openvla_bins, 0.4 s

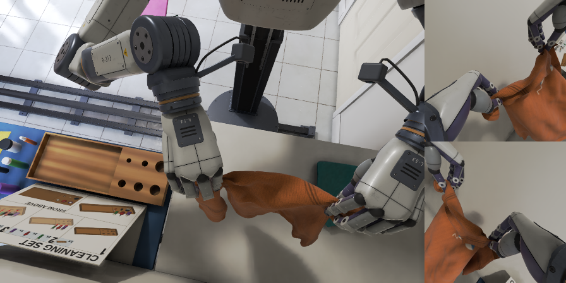R -1 71 402, 12 66 74, 21 71 -67, 0, tips 15 34 124, 22 48 125, 6 49 126, -12 47 122, -28 49 109. L 195 107 384, -23 60 76, 54 -57 62, 0, tips 16 -37 125, 22 -51 126, 6 -52 126, -12 -47 122, -27 -49 109. Base. Camera 893, -2 -30 -95

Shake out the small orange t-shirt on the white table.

125 174 196 128 128 128 0 128 128 128 128 128 128 128 128 128 128 128 128 128 128 128 125 174 196 128 128 128 0 128 128 128 128 128 128 128 128 128 128 128 128 128 128 128 128 128 128
